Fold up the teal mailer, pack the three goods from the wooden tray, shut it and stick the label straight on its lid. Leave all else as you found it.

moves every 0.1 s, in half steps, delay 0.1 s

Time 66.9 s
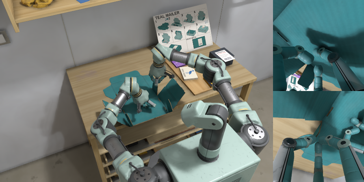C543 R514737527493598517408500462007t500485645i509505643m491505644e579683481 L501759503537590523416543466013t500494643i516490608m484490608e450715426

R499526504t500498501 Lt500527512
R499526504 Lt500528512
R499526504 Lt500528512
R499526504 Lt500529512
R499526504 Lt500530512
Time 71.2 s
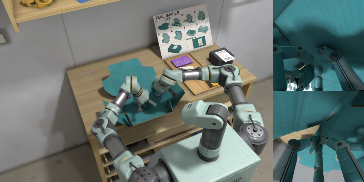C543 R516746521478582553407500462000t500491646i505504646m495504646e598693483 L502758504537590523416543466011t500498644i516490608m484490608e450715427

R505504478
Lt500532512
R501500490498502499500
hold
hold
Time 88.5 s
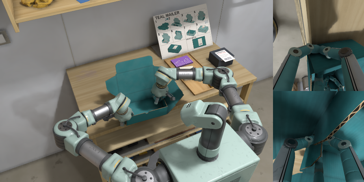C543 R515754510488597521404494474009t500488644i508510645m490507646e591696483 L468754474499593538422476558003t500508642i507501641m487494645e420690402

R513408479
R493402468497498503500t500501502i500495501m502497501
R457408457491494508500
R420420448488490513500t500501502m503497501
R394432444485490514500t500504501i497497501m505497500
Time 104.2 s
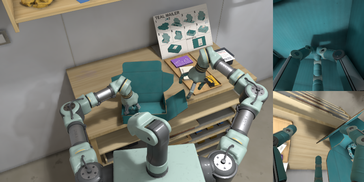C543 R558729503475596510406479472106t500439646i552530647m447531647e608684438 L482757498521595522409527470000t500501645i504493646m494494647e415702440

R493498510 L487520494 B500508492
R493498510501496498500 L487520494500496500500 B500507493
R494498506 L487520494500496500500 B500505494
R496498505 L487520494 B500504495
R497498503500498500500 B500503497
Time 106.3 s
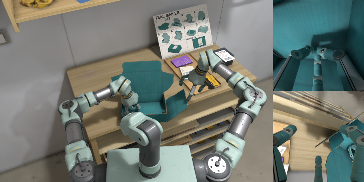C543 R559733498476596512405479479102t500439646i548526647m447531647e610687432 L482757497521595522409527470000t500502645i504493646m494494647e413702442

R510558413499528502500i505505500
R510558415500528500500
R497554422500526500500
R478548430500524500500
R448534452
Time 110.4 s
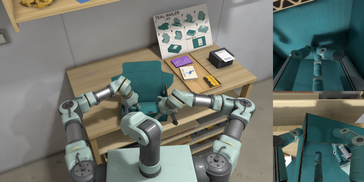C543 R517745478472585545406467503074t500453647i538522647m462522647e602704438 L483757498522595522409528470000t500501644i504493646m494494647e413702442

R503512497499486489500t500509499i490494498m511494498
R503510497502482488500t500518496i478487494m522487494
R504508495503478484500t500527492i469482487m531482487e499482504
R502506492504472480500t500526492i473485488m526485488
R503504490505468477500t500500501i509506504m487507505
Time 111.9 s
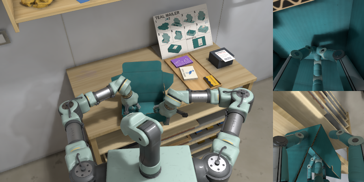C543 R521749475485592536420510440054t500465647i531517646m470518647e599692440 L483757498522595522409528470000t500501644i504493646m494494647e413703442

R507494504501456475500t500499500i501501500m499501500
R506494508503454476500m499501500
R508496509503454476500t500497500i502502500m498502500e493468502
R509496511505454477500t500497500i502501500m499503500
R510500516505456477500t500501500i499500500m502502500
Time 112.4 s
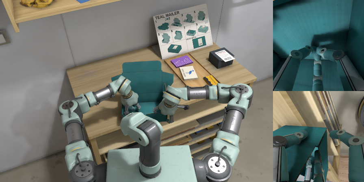C543 R523748476490593534448524418060t500462647i532519646m464517647e597685441 L483757498522595522409528470000t500501644i504493646m494494647e413703442

R509508524507460477500t500508498i492495498m511497498
R510516528507468479500t500517495i481489493m523490493
R505518523t500525490i470483485m534484485
R503518516502494494500t500528487i468481480m535483480
R500518508498502499500t500522491i479488489m522489488
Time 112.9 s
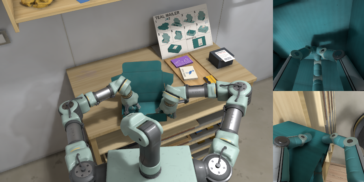C543 R525749480494592538467534412010t500481641i510503637m490504637e595682441 L483757498522595523409528471000t500501644i504493646m494494647e413703442

R496520505495508503500t500512497i490497498m509496498
R495522503492510504500t500504500i499504503m503499502
R496524501492510506500t500500501i504507505m499501503
R496526501491512508500t500497501i507509506m496503504
R496526501491512508500t500499501i504507504m498502502 L498518493
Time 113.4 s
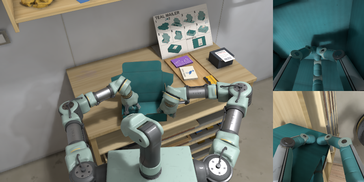C543 R525750480493592538461533414011t500483643i510503640m489506641e596684441 L482757498522595523409528470000t500501644i504493646m494494647e413703442

R497520501493514508500t500509496i491497495m510495494
R499520502493514510500t500519490i478489484m522488484
R502520501492514512500t500519489i478489483m521489484
R506518502493512515500t500521489i476490484m523487484
R508518500i479494487
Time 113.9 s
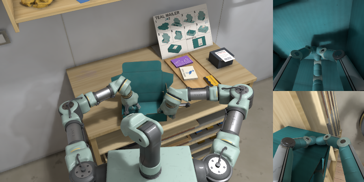C543 R525751480490592538451529418003t500489641i506498637m491505640e598687440 L482757498522595523409528470000t500501644i504493646m494494647e413703442

R508518500493504508500m524487483
R508518500493502510500t500518489
R510518501493502517500i480494486
R510518501493502521500
R510518501492502525500m525486481
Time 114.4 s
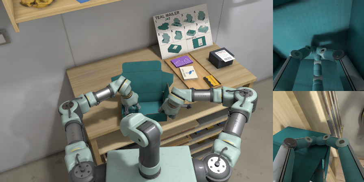C543 R526751480482591538448524418003t500490642i506498638m490505641e603691437 L482757498522595523409528470000t500501644i504493646m494494647e413703443

R510518501492502525500
R510516501492502525500
R510516501492500525500
R510516501493500523500
R510514501
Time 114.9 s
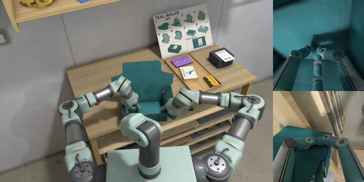C543 R526752480468587537445515418003t500490641i506497638m489505642e610697432 L483757498522595523409528470000t500501644i504493646m494494647e413703443

Rm526486480
hold
hold
R505514504495500488500
R504514508496498474500 L499512496497504501500
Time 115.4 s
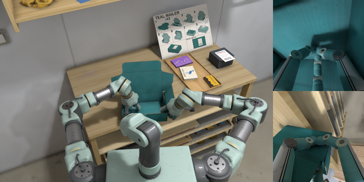C543 R526752480466586537445514418003t500490641i506497638m489506642e611697432 L483757498522595523409528470000t500501644i504493646m494494647e413703442

R503514511496498461500 L514482494497518503500
R502514513494498458500e436452545 L533444494496532505500
R501514511495500469500t500519489i478493485m527485480 L557408499496542505500
R499514504495500482500 L573384502499542504500t500476483i469521471m532521470
Rt500520488 L589390503499532502500t500474480i467523467m534522465
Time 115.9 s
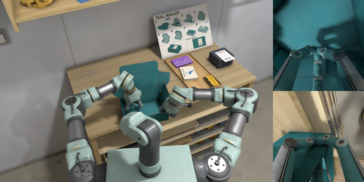C543 R527752482485591538450526417002t500490642i506497639m491505641e602689438 L490747497523596517404525487000t500502645i505494646m494494647e420694445

Ri478494483 L605402508
Rt500520487 L619420514
L624438518500504500500
L620480517
L608516515t500479484i472519474m529519473
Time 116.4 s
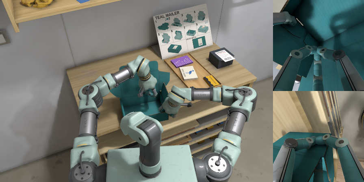C543 R527752482486591538450527417002t500490643i506497639m491505641e601688439 L512732500524596514403524495000t500502645i505494646m494494647e444684448

L575530509t500485489i479515482m522515481
Lt500491494i486510490m515510489
Lt500497497i494505496m507504495
Ri478493483 L504504499t500499499i498502499m503501498
Rm526487480 Lt500499499
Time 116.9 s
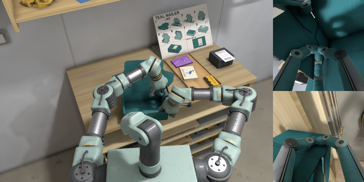C543 R527752482486591538450527417002t500490643i506497639m491504641e601689439 L522736501524596515403525496000t500506646i506495646m493496647e454686448

R501516498 Li497501498
hold
L498508506501494503500
L495518515501488503500
L493524517501488503500m504501498
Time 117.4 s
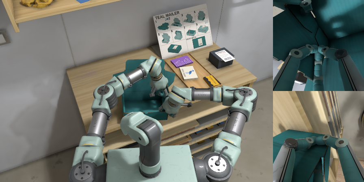C543 R527752482485591538450526417002t500490643i506498639m490504641e601689438 L522736502523596515403524494000t500507646i507496646m493495647e454686448

L494526511
L496524505500496500500
L497522501
L498522499i497500499
L498522499
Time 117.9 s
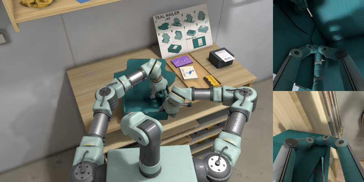C543 R527752482486591538450526418002t500490643i506498639m490504641e601689438 L521741504522596516403524490000t500507646i507496646m493495647e455689448

L496520499
L496518499t500498498
hold
Lm504502498
Rm527488480
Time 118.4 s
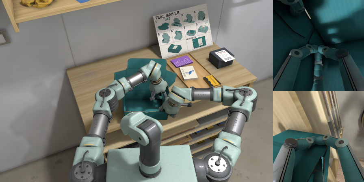C543 R527752482486591538450527418002t500490643i506498639m490504641e601689439 L521744504522596516403524490000t500507645i507496646m493495647e455691448

hold
Lm505502498
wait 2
R499510497492496504500 L459498491
R498506499492494512500 L419496483
R498502499492492518500 L385498479501500498500i497500498
R496498499493492523500 L372500474
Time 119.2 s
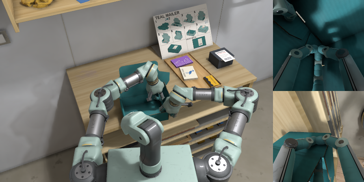C543 R527752483481591536451523416002t500490643i506497639m491505642e603690437 L512744503522596516403524490000t500507645i507495646m493495647e444691448

R497496497495494517500 L369508471501500496500
R497496497496496511500t500515490i483494488m520490485 L372516473499500496500
Rt500505497i493498496m507495496 L395538475499500496500
Rt500499500i500501500m499499500 L421558484m505502498
Rt500498500i502501500m497500500 L452566491
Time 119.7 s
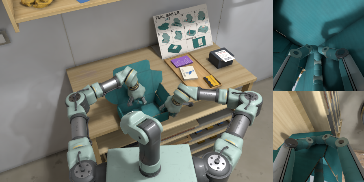C543 R526751483472590534453518414005t500488643i507497639m491506643e606692435 L490749498525595517404527491000t500507645i507494646m495494647e419695445

Rt500498500i503502501m498500500 L474562496
Rt500497500i503503501m499500499 L490552499t500497499
R503496497t500495501i507508503m497502500 L496542499
R502474494499502497500t500485502i520516506m487508502 L499528497
R502448492499504496500t500477502i531524505m476514502 Lt500493498i490505495m510507494
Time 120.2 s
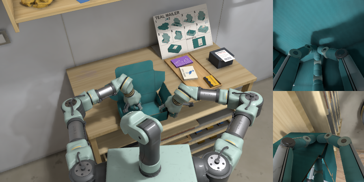C543 R526751482472590533452517414016t500483644i513500641m484509644e607693435 L487757498525595517404527491000t500505644i507494646m494494647e416701444

R502428492500504494500t500472502i540529501m472516502 L501524498t500483490i477514483m523515481
R506422489499506496500t500470501i537528497m474515501 Lt500475482i467521469m533521466
R514426477497510497500t500476501i519514500m481511501 Lt500475481i467522468m534522465
R525434468496514501500t500485500i504503501m489506500 Lt500475482
R535442456495516503500
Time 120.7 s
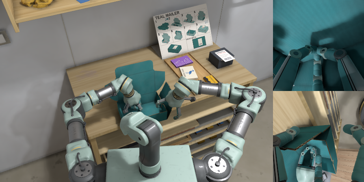C543 R529737479477591534448517416107t500441647i557533645m449530647e608683434 L487758498526595518404528491000t500502643i505494645m495494646e416701444

R540448452494518505500i496497502
R543452449492518506500 Lt500475482i467522469m533522466
R543454451491520508500
R547464464489524507500e538482459 Li467523469m533523466
R551474478487528508500
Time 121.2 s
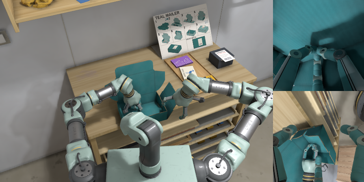C543 R536728470477592533438512423106t500439647i553531647m447530647e614680428 L487758498526595518404528491000t500502644i505493645m495494646e416701444

R554484490484532510500
R554486496482534509500
R555488498482534509500
R554488500482536509500
R551490504482536509500
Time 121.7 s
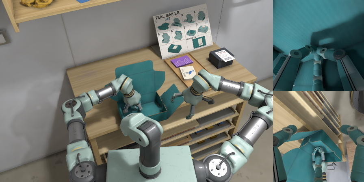C543 R548725468478594527420499439106t500439647i553531647m447530647e622679419 L487758498526595518404528491000t500502644i505494645m495494646e416702444

R548494509482536509500
R545498518482536509500
R540502525483534507500
R535506534483534507500
R530510543485536508500
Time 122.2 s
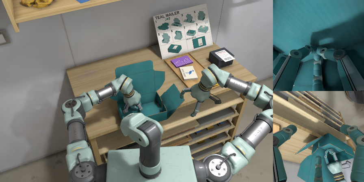C543 R557725472478595521409488461106t500439647i553531647m447530647e624680417 L487758498526595518404528491000t500502644i505494645m495494646e416702444

R524514551485536508500
R519516558486536506500
R518518564484536505500
R516518564486534506500
R510514547490526505500
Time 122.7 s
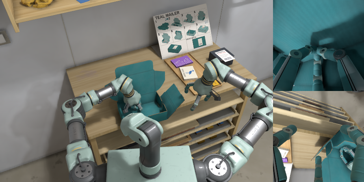C543 R561728482478596516403481484106t500439647i553531647m447530647e622682420 L487758498526595518404528491000t500502644i505494645m495494646e416702444

hold
hold
hold
hold
R497504518501488498500 L501520498501500503500
R491514535501476498500 L501520496505500504500
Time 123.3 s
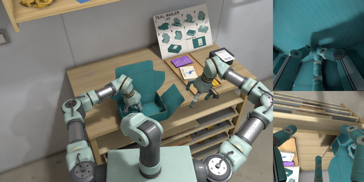C543 R563729486478596515403478494106t500439647i553531647m447530647e619683423 L487758498526595518404528491000t500502644i505494645m495494646e416702444

R489530549500468500500 L501520496509500505500
R487544548500466500500 L501520496511500504500
R487562536500474500500 L501520498511500506500
R486574519 L501520498511500506500
R472574502
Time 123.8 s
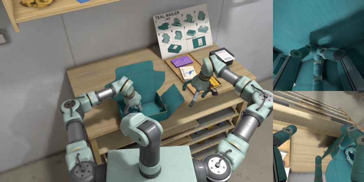C543 R560737494475596511406479475106t500439647i553531647m447530647e613687430 L487758497524594524404526493000t500502644i505494645m495494647e415702443

R456564488
R435544480
R424524476e477514520
R432508477508506502500e489504509
R446498477513510506500e506506495
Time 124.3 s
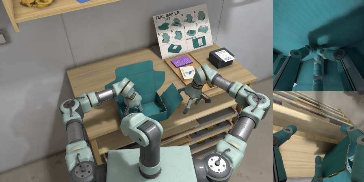C543 R550747492475596511406479473106t500439647i553531647m447530647e610691432 L487757497523594527403525493000t500502644i505494645m495494647e415701443

R461492477520514510500
R465488477522518511500 Lt500475482
R458486472527522515500
R444486464528526517500
R433488458526528517500
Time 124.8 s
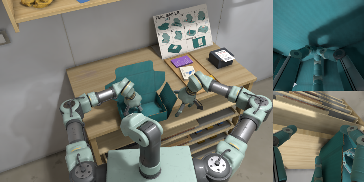C543 R542746487471592527405476481106t500439647i553531647m447530647e615694428 L487758497523594527403525493000t500501644i504493645m495494647e414702443

R431486459524526516500m500501500
R446486472522520511500
R466480489521512507500
R480476502516504501500
R487472508511500497500
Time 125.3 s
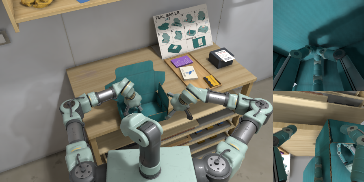C543 R531743482469583546405470491106t500439647i553531647m447530647e614697429 L487758497523594527403525493000t500501644i504493645m495494647e415702443

R488468511508498494500
R490468512
R493476508504500495500
hold
R497494501501500498500
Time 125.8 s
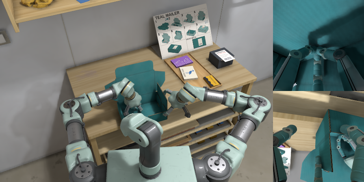C543 R530738484472582550404474489106t500439647i553531647m447530647e612694431 L487758497523594527403525493000t500501644i504493645m495494647e415702443

Rm500502500
hold
hold
R479498493499498502500t500502500i498499500m503499500
R462498488498496506500t500508500i491495500m510494500
R450500484498492508500t500519499i477487498m524486498
